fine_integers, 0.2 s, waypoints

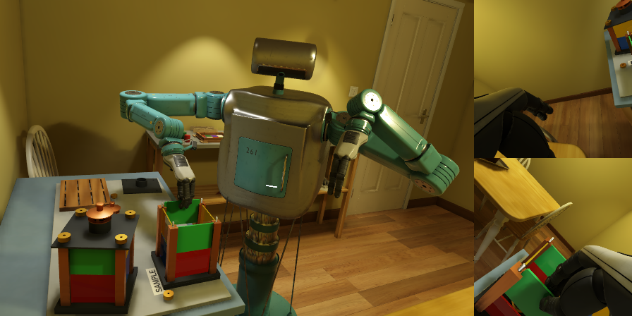R 474 -105 965, 6 5 -100, 57 82 7, 0, tips 15 39 124, 23 53 125, 7 51 125. L 379 285 1100, 0 0 -100, -100 0 0, 96, tips 15 12 123, 21 -106 124, 4 -106 125. Base. Camera 1226 361 1384, -88 -37 -29, -42 90 11
47353,-10517,96451,9286,29570,997,0,1467,3906,12382,2299,5281,12485,737,5109,12485,37903,28513,109985,22204,-22212,-16,9600,1515,1198,12310,2121,-10567,12424,411,-10621,12529,0,0,0

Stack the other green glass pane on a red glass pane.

47350,-10481,95211,9285,29553,1008,62,1444,5480,11774,2165,4698,12193,523,4304,12050,37925,28531,110030,22202,-22211,-11,9600,1515,1198,12309,2121,-10567,12424,411,-10621,12529,2,-1,3
